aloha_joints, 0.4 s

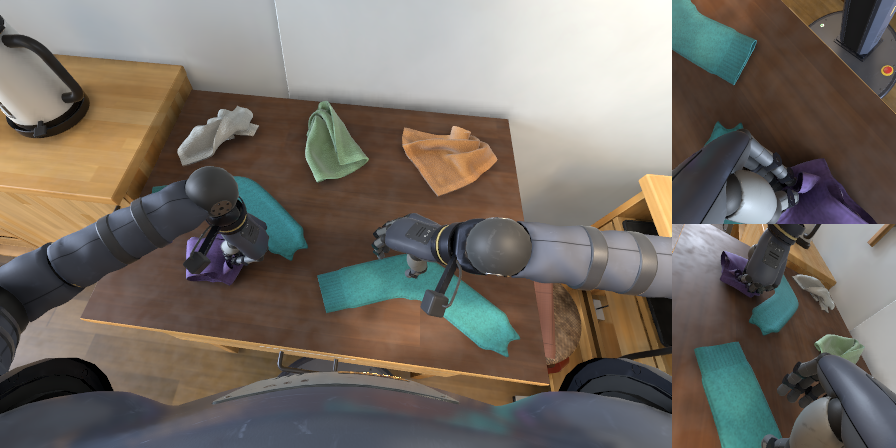R joints 45 59 -85 136 28 -53 39, 336 -110 892, 0 0 -100, 66 75 0, 45, tips 15 17 124, 21 76 125, 4 77 125, -13 77 121, -28 79 110. L joints 30 43 -57 115 49 -92 -41, 370 209 836, 9 57 -82, 13 81 58, 0, tips 16 -40 124, 23 -51 126, 3 -50 126, -13 -49 122, -28 -51 109. Torso joints 765. Base. Head 0 62. Camera 114 0 1457, 47 0 -88, 0 -100 0
[0.519, 0.745, -1.002, 2.007, 0.851, -1.610, -0.711, 0.00, 0.016, -0.040, 0.124, 0.023, -0.051, 0.126, 0.003, -0.050, 0.126, -0.013, -0.049, 0.122, -0.028, -0.051, 0.109, 0.792, 1.026, -1.489, 2.379, 0.482, -0.919, 0.672, 0.47, 0.015, 0.017, 0.124, 0.021, 0.076, 0.125, 0.004, 0.077, 0.125, -0.013, 0.077, 0.121, -0.028, 0.079, 0.110, 0.765, 0.000, 0.000, 0.000, 0.000, 1.082]

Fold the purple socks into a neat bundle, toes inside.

[0.521, 0.738, -1.004, 2.012, 0.849, -1.617, -0.703, 0.28, 0.015, -0.026, 0.124, 0.021, -0.067, 0.125, 0.004, -0.066, 0.125, -0.012, -0.066, 0.121, -0.028, -0.067, 0.109, 0.792, 1.026, -1.489, 2.379, 0.482, -0.919, 0.672, 0.47, 0.015, 0.017, 0.124, 0.021, 0.076, 0.125, 0.004, 0.076, 0.125, -0.013, 0.077, 0.121, -0.027, 0.079, 0.110, 0.765, 0.000, 0.000, 0.000, 0.000, 1.082]
